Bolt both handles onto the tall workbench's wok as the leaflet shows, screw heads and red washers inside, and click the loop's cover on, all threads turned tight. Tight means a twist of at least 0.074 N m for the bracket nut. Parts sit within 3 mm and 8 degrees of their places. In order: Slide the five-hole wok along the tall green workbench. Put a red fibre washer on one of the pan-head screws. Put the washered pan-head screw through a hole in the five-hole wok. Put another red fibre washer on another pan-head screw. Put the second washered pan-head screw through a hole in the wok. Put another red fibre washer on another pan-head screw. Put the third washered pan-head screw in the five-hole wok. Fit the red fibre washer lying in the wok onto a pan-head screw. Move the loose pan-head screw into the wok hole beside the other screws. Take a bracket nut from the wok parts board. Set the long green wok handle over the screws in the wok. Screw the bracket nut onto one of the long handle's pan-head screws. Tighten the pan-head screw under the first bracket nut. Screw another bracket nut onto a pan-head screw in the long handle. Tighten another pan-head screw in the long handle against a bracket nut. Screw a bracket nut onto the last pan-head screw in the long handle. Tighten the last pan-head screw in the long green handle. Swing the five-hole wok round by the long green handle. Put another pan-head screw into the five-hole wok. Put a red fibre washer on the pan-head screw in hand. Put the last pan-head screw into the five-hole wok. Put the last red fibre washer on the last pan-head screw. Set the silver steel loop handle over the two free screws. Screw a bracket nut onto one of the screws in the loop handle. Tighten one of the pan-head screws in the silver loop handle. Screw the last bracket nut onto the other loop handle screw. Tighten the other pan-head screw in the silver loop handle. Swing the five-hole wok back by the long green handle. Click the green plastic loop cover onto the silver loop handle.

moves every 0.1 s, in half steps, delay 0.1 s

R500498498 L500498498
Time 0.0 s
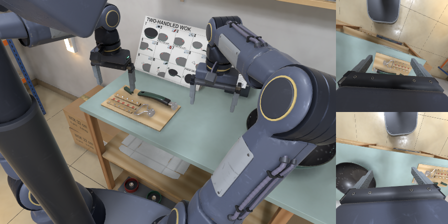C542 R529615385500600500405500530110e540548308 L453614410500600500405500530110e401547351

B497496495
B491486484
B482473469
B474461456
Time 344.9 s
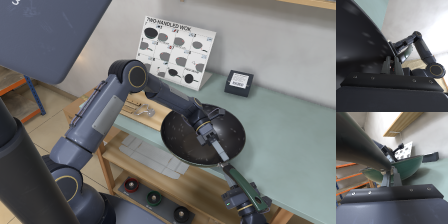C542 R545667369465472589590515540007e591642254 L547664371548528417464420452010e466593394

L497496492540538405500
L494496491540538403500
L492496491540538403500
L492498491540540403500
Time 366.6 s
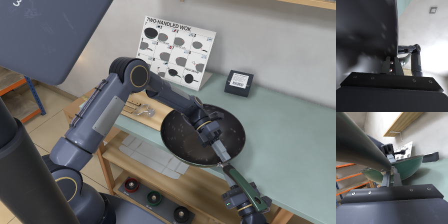C542 R545667369465472589590515540007e591642254 L547664371549535420516406469011e468590390

hold
L497498494503504493500
L497496494516516463500e499510506
L499494494530528430500
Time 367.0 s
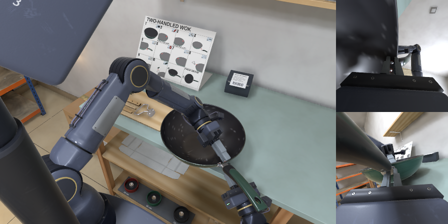C542 R545667369465472589590515540007e591642254 L547664371549535420514406468010e468590390

L497494494536536408500
L497494492538538406500
L495496493538538406500
L495496493540538405500
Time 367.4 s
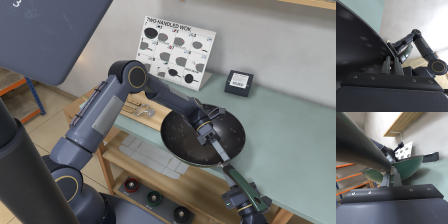C542 R545667369465472589590515540007e591642254 L547663370548527416456425451010e466595395

L493498493540538405500
L493500493542538403500
L493500493538538406500
L493502495537536412500
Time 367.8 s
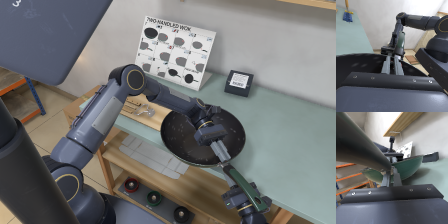C542 R545667369465472589590515540007e591642254 L546662370540522411411486456010e464602398

L495502497524522443500
L497502496510508476500
L500502498
hold
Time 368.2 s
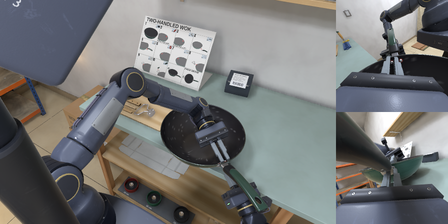C542 R545667369465472589590515540007e591642254 L545662369534522409409530473010e464605400

hold
L500502498502500500510
L500502498502500500503
L500502498499498506500
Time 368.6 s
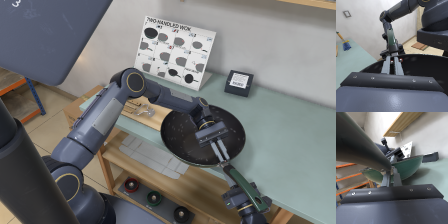C542 R545667369465472589590515540007e591642254 L545663369534522409409531474011e464606400

L502498500484484537500
L502498502470470572500
L503500504464464592500
L505502503462462594500
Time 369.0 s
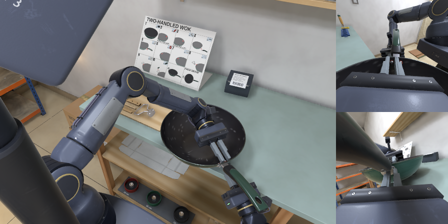C542 R545667369465472589590515540007e591642254 L546663370539521410409496460013e464604399

L502500502460462597500
L500502502462462594500
L500502502462462594500
L500504502462462592497
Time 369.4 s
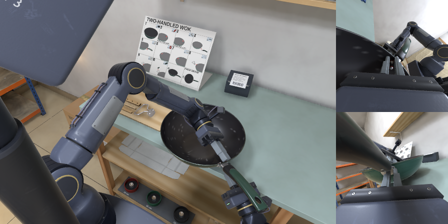C542 R545666369465472589590515540007e591642254 L547663370547526415447432450013e465597396

L500504502460462595500
L498504502463464588500
L498502500478478557500
L498500500492490522500
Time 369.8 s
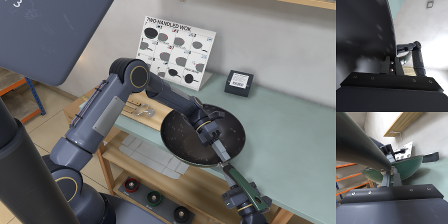C542 R545666369465472589590515540007e591642254 L547664371549534420511406467011e468591391

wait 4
L498498498
L497498496
hold
hold
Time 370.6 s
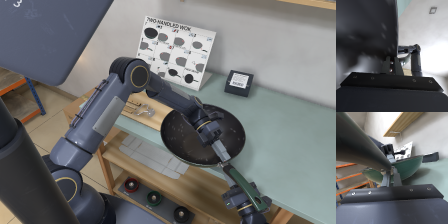C542 R545666369465472589590515540007e591643254 L547664371549535420516406469011e468590390

L499500496
L499500496500502500495
hold
L497498496500500500500
hold
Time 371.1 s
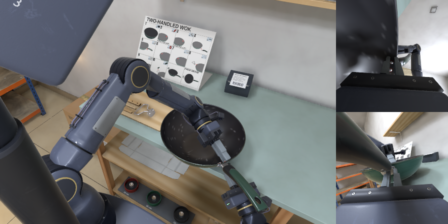C542 R545667369465472589590515540007e591642254 L547664371549535420515406469011e469590390

hold
L499500496
L499500496503502493500
L499496496516516463500
L499494494528530430500
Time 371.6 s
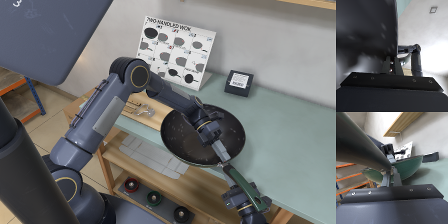C542 R545667369465472589590515540007e591642254 L547664371549535420514406468010e468590390

L497494494536536408500
L497494492538538404500
L495496493540538403500
L495496493540538405500
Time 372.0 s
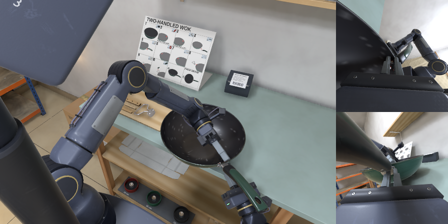C542 R545667369465472589590515540007e591642254 L547663370547527416456425451010e466595395

L493498493538536406500
L493498493538536406500
L493500493540538405500
L493500495537536412500
